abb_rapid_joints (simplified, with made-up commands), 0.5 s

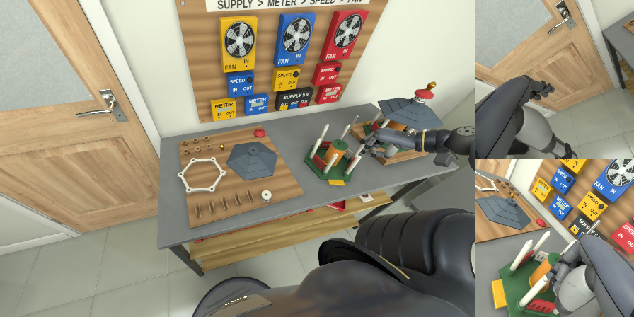R joints 109 122 -113 89 135 -57 -70, 320 -601 144, 28 19 -94, 89 33 33, 0, tips 21 44 80, 17 47 124, 6 44 75, -10 40 66, -22 39 59. L joints 90 87 -64 131 82 -83 44, 420 342 312, 0 0 -100, -100 0 0, 96, tips 15 12 123, 21 -106 124, 4 -106 125, -13 -107 122, -28 -104 102. Torso joints 709. Base. Camera 120 -30 597, 60 -27 -76, -41 -91 0
T_ROB_R: MoveAbsJ [108.9,121.6,-113.1,88.7,134.7,-57.4,-69.8], v10, fine, tool0;
T_ROB_R: g_MoveTo 0.0;
T_ROB_R: Set_thumb [21.4,43.8,80.4];
T_ROB_R: Set_index [17.3,46.9,124.2];
T_ROB_R: Set_middle [6.1,43.6,74.7];
T_ROB_R: Set_ring [-10.1,39.8,66.5];
T_ROB_R: Set_little [-22.2,38.5,59.4];
T_ROB_L: MoveAbsJ [90.4,87.2,-64.1,131.0,81.7,-83.1,43.9], v10, fine, tool0;
T_ROB_L: g_MoveTo 96.0;
T_ROB_L: Set_thumb [15.1,12.0,123.1];
T_ROB_L: Set_index [21.1,-105.7,124.2];
T_ROB_L: Set_middle [4.0,-106.3,125.3];
T_ROB_L: Set_ring [-12.5,-106.8,121.6];
T_ROB_L: Set_little [-28.1,-104.4,102.2];
Set_torso [708.6];
Set_base [0.0,0.0,0.0];

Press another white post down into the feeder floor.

T_ROB_R: MoveAbsJ [107.7,121.6,-111.7,89.3,133.8,-57.7,-68.5], v20, fine, tool0;
T_ROB_R: Set_thumb [22.2,43.6,80.7];
T_ROB_R: Set_index [16.6,48.8,125.2];
T_ROB_R: Set_middle [6.2,42.9,74.6];
T_ROB_R: Set_ring [-10.3,39.1,67.1];
T_ROB_R: Set_little [-21.9,38.7,59.2];
T_ROB_L: MoveAbsJ [90.5,87.3,-64.1,130.9,81.9,-83.1,43.8], v10, fine, tool0;
Set_torso [707.7];
Set_base [-0.2,0.0,0.0];
